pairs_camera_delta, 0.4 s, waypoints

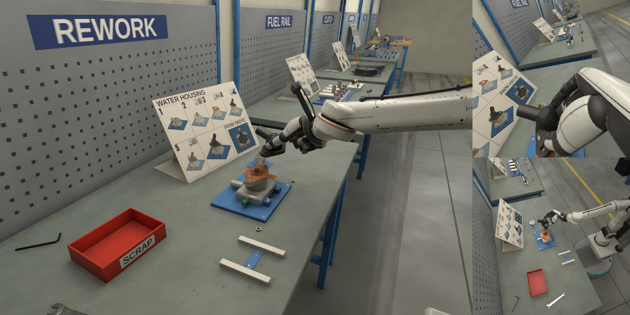R 123 -49 921, -64 37 67, 58 -34 74, 27, tips 21 34 176, 22 101 178, 9 64 89, -14 60 79, -31 59 72. Base. Camera 1396, 0 -90 -43

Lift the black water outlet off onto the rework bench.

position x=+104 y=-33 z=+101 rotation rx=-0.1 ry=+13.1 rz=+6.6 grip=-15 thumb thumb_x=+2 thumb_y=+25 thumb_z=-6 index index_x=+3 index_y=-24 index_z=-6 middle middle_x=+0 middle_y=+0 middle_z=+0 ring ring_x=+0 ring_y=+0 ring_z=+0 little little_x=+1 little_y=+0 little_z=+0 | base forward=+0 left=+0 turn_left=+0.0
